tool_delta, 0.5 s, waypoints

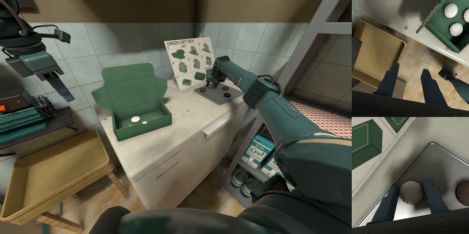R 242 329 751, 4 81 58, 100 0 -7, 46. L -337 170 322, -1 99 14, 79 10 -60, 40. Base. Camera 350, 0 63 78, 100 0 0

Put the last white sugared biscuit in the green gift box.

R500500500500500500494 L500500500 B500500500
